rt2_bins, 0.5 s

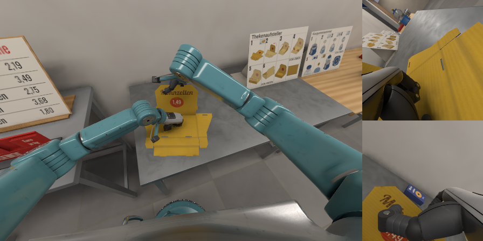R 585 -54 157, 10 0 -99, 99 -12 10, 24, tips 70 22 91, 16 79 105, 6 44 74. L 498 -19 -1, 19 0 -98, -32 94 -6, 6, tips 15 -20 106, 20 -42 64, 6 -40 64. Base. Camera 160 -8 500, 60 -7 -80, -12 -99 0

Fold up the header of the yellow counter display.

0 110 131 120 129 144 128 197 128 128 128 128 128 128 128 128 128 128 128 128 128 128 128 239 128 128 128 128 128 128 128 128 128 128 128 128
